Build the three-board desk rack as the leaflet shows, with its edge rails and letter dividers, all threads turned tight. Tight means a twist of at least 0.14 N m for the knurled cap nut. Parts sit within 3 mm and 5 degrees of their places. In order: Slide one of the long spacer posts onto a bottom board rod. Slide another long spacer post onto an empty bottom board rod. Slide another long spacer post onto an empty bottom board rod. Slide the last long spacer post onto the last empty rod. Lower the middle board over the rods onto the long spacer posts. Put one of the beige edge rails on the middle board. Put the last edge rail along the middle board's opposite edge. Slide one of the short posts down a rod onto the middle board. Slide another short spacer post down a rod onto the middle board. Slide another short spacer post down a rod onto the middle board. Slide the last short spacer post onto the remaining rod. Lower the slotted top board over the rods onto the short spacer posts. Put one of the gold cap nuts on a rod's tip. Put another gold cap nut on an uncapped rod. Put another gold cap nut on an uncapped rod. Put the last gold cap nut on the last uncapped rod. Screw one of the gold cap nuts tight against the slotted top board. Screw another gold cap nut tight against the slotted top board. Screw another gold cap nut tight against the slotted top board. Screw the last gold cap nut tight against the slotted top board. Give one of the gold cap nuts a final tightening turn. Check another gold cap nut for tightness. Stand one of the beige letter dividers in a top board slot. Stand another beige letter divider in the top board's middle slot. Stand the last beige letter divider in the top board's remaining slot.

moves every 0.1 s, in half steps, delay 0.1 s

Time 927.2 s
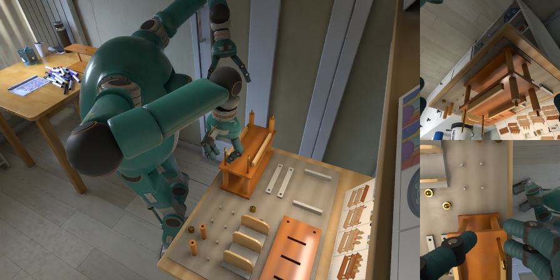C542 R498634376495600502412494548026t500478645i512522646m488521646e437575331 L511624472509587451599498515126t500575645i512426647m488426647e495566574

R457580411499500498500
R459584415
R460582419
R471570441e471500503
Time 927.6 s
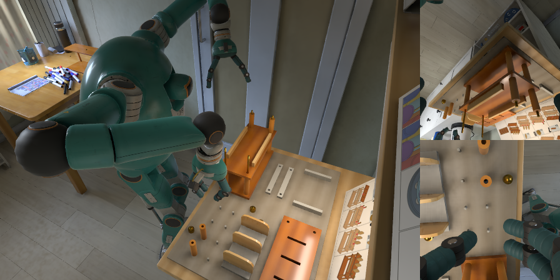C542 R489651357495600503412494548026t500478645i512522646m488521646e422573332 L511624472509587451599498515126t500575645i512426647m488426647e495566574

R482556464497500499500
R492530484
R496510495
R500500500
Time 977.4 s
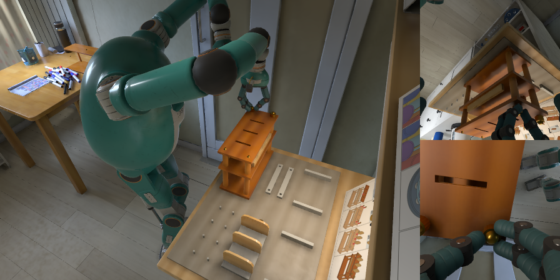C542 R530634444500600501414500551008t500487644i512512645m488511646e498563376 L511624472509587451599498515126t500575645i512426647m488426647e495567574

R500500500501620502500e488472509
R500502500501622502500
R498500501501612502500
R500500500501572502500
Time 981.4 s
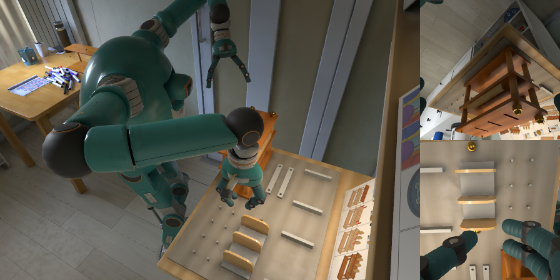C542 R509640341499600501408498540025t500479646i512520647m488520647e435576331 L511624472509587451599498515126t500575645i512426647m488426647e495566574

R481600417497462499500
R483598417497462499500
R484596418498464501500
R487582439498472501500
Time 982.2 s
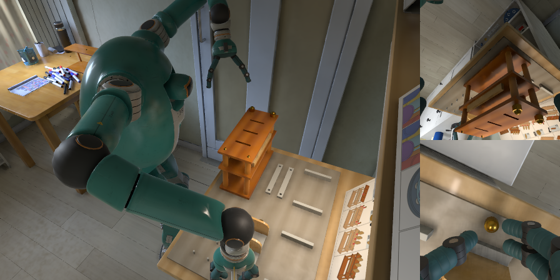C542 R504672316498600500400498502025t500479646i512520647m488520647e439580330 L511624472509587451599498515126t500575645i512426647m488426647e495566574

R501500502
R501502502
R501518502
R501534502
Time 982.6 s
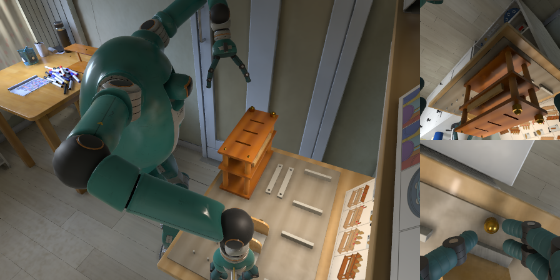C542 R504674316498600500400498502025t500479646i512520647m488520647e439580330 L511624472509587451599498515126t500575645i512426647m488426647e495566574

R501540502
R500534500
R500520500
hold
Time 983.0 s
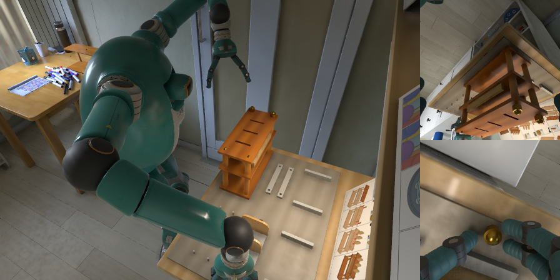C542 R504680317498600500400498502024t500479646i512520647m488520647e442582330 L511624472509587451599498515126t500575645i512426647m488426647e495566574

Rt500499500
hold
Rt500499500
hold
R500506500t500499500
hold
Ri500501500
hold
Rt500498501
Rt500502501i500497501m500497501
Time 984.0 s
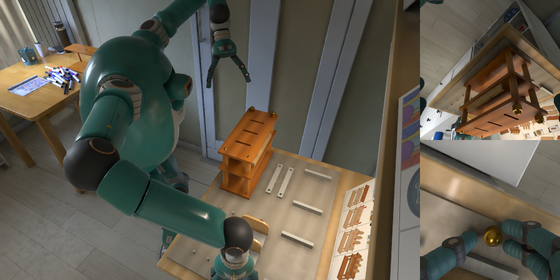C542 R504680317498600500400498502024t500479645i512520646m488520646e443582330 L511624472509587451599498515126t500575645i512426647m488426647e495566574

R497502499t500504500i500496500m500496500
R497500499t500504500i500495500m500495500
Rt500505500i500494500m500494500
R500500500t500505500i500495500m500495500
Rt500505500m500496500
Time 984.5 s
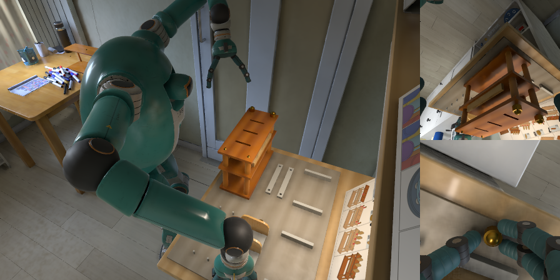C542 R504680317498600500400498502014t500484646i512514647m488515647e442582330 L511624472509587451599498515126t500575645i512426647m488426647e495566574

Rt500505498i500496498m500496498
Rt500509496i500493497m500493497
R499496498500498500500t500511495i500491496m500491496
R499470496500484500500i500492497m500492497
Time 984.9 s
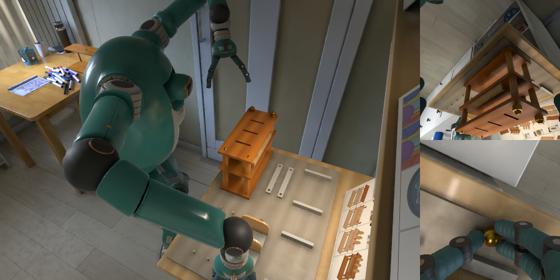C542 R504680317498600500400498502009t500486645i512512646m488513646e442582330 L511624472509587451599498515126t500575645i512426647m488426647e495566574

R500442494500466500500t500510496i500492497m500491497
R501424504500438500500t500511496i500491497
R503422520500412500500
R510430548498400501500
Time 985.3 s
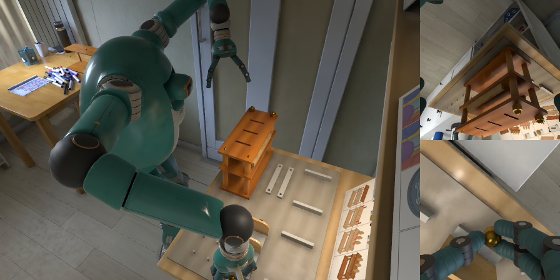C542 R504666318499600500408499460009t500486645i512512646m488512646e436579330 L511624472509587451599498515126t500575645i512426647m488426647e495566574

R517436573498396501500
R520440585500396500500
R519442589500396500500t500510496i500493497m500492497
R519444589500396500500
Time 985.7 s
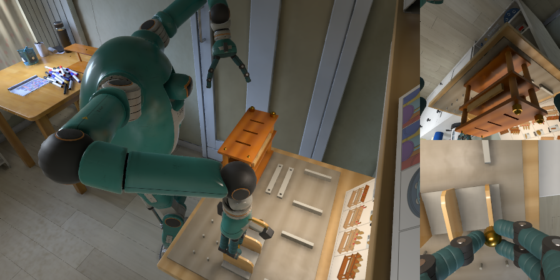C542 R507652334500600498463498407009t500486645i512512646m488512646e434577330 L511624472509587451599498515126t500575645i512426647m488426647e495566574

R522442590501396502500t500509496m500493497
R522442590501396502500
R521444588500398500500
R520442591500396500500e538486509
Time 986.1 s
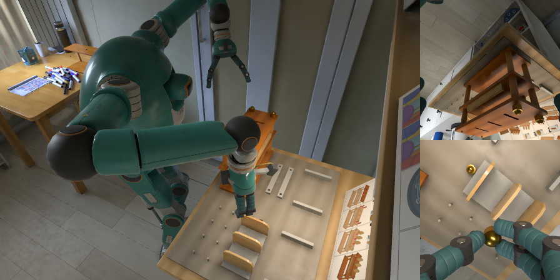C542 R512640353501600498538498408009t500486645i512512646m488512646e440576331 L511624472509587451599498515126t500575645i512426647m488426647e495566574

R520442591500396500500e546482512
R522446590500396500500e549480516
R521458593500396500500
R521474595500398500500
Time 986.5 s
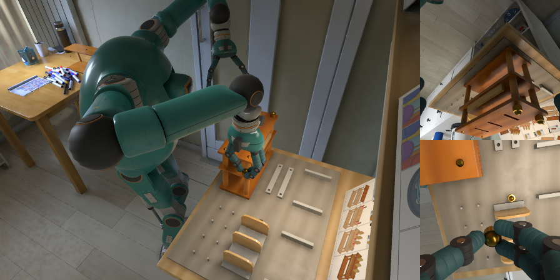C542 R516628373502600499592498461009t500486645i512512646m488512646e450572334 L511624472509587451599498515126t500575645i512426647m488426647e495566574

R521494593500404500500
R514518565500422500500
R508530531500448500500
R502522510502474499500
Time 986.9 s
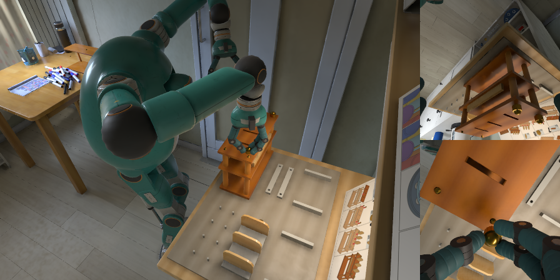C542 R519631387501600500599499517009t500486645i512512646m488512646e461572338 L511624472509587451599498515126t500575645i512426647m488426647e495566574

R501508502
hold
hold
R501502497500468500500
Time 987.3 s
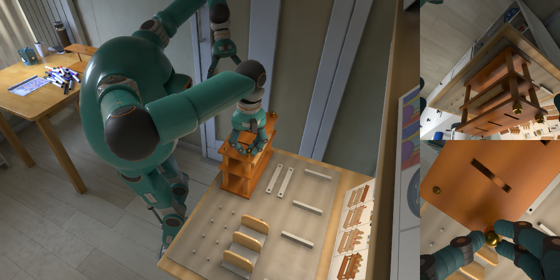C542 R519632387502600501598498521009t500486645i512512646m488512646e461572338 L511624472509587451599498515126t500575645i512426647m488426647e495566574

R501504497500438500500e500500500
R501506497500440500500
R502508499500460500500
R502510499500480500500
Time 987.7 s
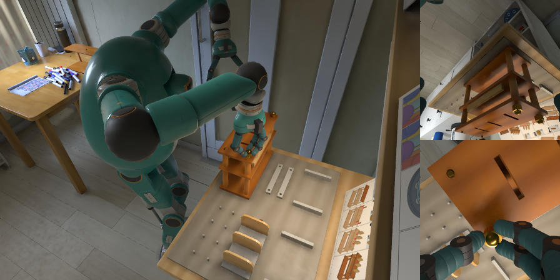C542 R519633387501600501583499556009t500486645i512512646m488512646e461573337 L511624472509587451599498515126t500575645i512426647m488426647e495566574

R500510500
hold
hold
R500502500501550502500t500510495i500492497m500491497
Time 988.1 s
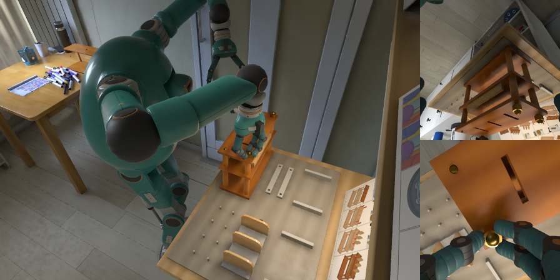C542 R519634387501600502581498558009t500487645i512512646m488513646e461573337 L511624472509587451599498515126t500575645i512426647m488426647e495566574

R498502501501600502500
R499502503501620502500e500488504
R501502502501622502500t500510496
R501500502501620502500
